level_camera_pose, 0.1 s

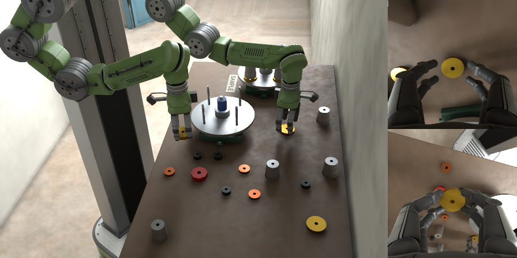R -102 810 1002, 0 100 -1, -6 1 100, 33, tips 19 -25 146, 18 24 146, -18 24 146, -18 -24 146. L 241 928 1149, 0 100 0, -39 0 -92, 57, tips 18 36 146, 18 -36 146, -18 -36 146, -18 36 146. Base. Camera 960, -5 63 78, 100 8 0
R475703501500600499494501600033t500500500i500500500m500500500r500500500 L560732537500600500461500408057t500500500i500500500m500500500r500500500 B500500500

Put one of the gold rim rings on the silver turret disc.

R481698516500600500493500600018t500510497i500484495m500484495r500517494 Li500499500m500499500
